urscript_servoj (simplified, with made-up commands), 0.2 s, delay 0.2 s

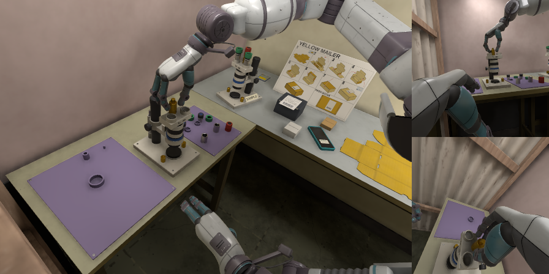R joints 141 59 -115 114 96 -42 2, 692 -178 234, 2 0 -100, 63 78 2, 29, tips 22 33 153, 34 82 155, 9 82 154. L joints 1 12 -12 141 28 -42 9, 458 18 31, 32 -60 -73, -89 9 -46, 119, tips 21 14 152, 30 -130 154, 6 -130 154. Torso joints 422. Base. Camera 402 366 636, 22 -72 -65, -91 -39 13
right: servoj([2.4573, 1.0283, -2.0151, 1.9949, 1.6748, -0.7318, 0.0313])
right: rq_move(194)
right: set_thumb([0.022, 0.033, 0.153])
right: set_index([0.034, 0.082, 0.155])
right: set_middle([0.009, 0.082, 0.154])
left: servoj([0.0110, 0.2135, -0.2030, 2.4595, 0.4963, -0.7360, 0.1631])
left: rq_move(0)
left: set_thumb([0.021, 0.014, 0.152])
left: set_index([0.030, -0.130, 0.154])
left: set_middle([0.006, -0.130, 0.154])
set_torso([0.422])
set_base([0.000, 0.000, 0.0000])

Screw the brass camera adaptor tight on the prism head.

right: servoj([2.2831, 0.9840, -1.8068, 1.8063, 2.1178, -0.9776, -0.8012])
right: set_index([0.034, 0.083, 0.155])
left: servoj([0.0161, 0.2112, -0.2024, 2.4659, 0.4936, -0.7439, 0.1655])
left: set_thumb([0.021, 0.013, 0.152])
set_torso([0.418])
set_base([0.000, 0.000, -0.0002])
